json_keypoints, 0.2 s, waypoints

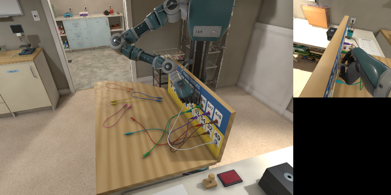R 308 -7 174, -19 46 -87, 92 39 0, 0, tips 13 36 105, 19 56 108, 7 45 63, -10 43 56, -22 42 51. Base. Camera 1073 -40 689, -80 -23 -55, -26 97 -4
{"arm": {"points": [330.9, -61.5, 278.5, 298.7, -10.4, 174.3, 317.2, -2.6, 174.3], "thumb": [13.3, 36.2, 105.3], "index": [18.6, 55.6, 107.7], "middle": [6.6, 44.6, 62.8], "ring": [-10.1, 43.1, 56.1], "little": [-21.6, 42.0, 51.4]}, "base": [0.0, 0.0, 0.000]}

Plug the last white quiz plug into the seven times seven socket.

{"arm": {"points": [325.8, -59.8, 278.1, 295.3, -7.4, 174.0, 314.0, -0.3, 174.1], "thumb": [21.0, 56.1, 92.6], "index": [23.5, 35.3, 93.1], "ring": [-10.3, 43.4, 56.4], "little": [-21.6, 41.6, 50.8]}}
